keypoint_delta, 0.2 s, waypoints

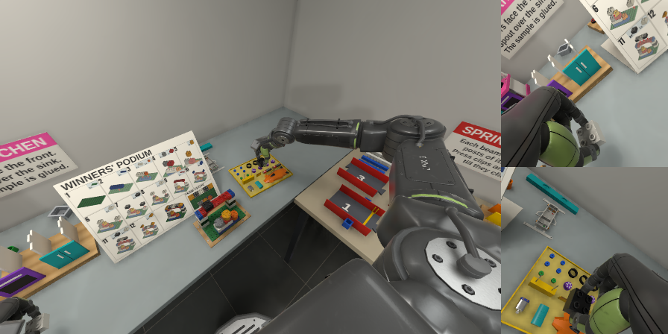R 45 513 564, 1 100 0, -52 1 86, 15, tips 15 25 124, 15 64 125, 6 45 63, -10 43 56, -22 42 51. L -490 548 52, 0 100 0, 56 0 -83, 14, tips 16 -26 124, 15 -66 125, 7 -45 63, -10 -43 56, -22 -42 51. Base. Camera 1438, 0 70 72, 100 0 0

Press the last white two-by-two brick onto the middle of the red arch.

R501501502493500511508500487t506539484i507465482m500500500r500500500l501499500 L501500502493499510508499487t505463484i506536483m500501500r500500500l501501500 B502452552
